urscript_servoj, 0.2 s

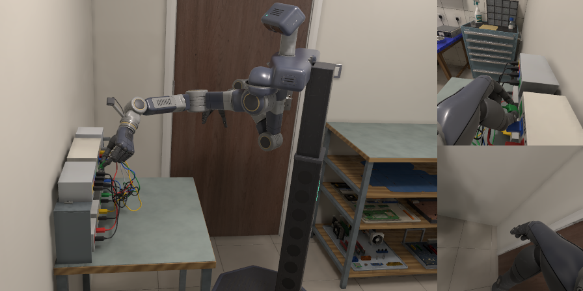R joints 27 5 -3 128 14 -98 -17, 390 -279 133, 0 0 -100, 100 0 0, 96, tips 15 -12 123, 21 106 124, 4 106 125, -13 107 122, -28 104 102. L joints -17 77 85 76 65 52 -72, 514 556 220, 45 50 -74, 74 -67 0, 4, tips 15 -34 124, 15 -62 125, 6 -45 62, -10 -43 56, -22 -42 51. Torso joints 660. Base. Camera -224 1760 834, 26 -90 -36, -95 -30 8
servoj([0.4694, 0.0906, -0.0595, 2.2381, 0.2522, -1.7158, -0.2921]) # right
rq_move(0) # right
set_thumb([0.015, -0.012, 0.123]) # right
set_index([0.021, 0.106, 0.124]) # right
set_middle([0.004, 0.106, 0.125]) # right
set_ring([-0.013, 0.107, 0.122]) # right
set_little([-0.028, 0.104, 0.102]) # right
servoj([-0.2989, 1.3388, 1.4775, 1.3267, 1.1403, 0.9089, -1.2604]) # left
rq_move(244) # left
set_thumb([0.015, -0.034, 0.124]) # left
set_index([0.015, -0.062, 0.125]) # left
set_middle([0.006, -0.045, 0.062]) # left
set_ring([-0.010, -0.043, 0.056]) # left
set_little([-0.022, -0.042, 0.051]) # left
set_torso([0.660])
set_base([0.000, 0.000, 0.0000])

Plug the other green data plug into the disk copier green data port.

servoj([-0.3017, 1.3389, 1.4786, 1.3315, 1.1420, 0.9072, -1.2621]) # left
rq_move(255) # left
set_thumb([0.015, -0.043, 0.121]) # left
set_index([0.016, -0.054, 0.123]) # left
set_middle([0.006, -0.046, 0.062]) # left
set_ring([-0.011, -0.044, 0.055]) # left
set_base([0.000, 0.000, 0.0001])
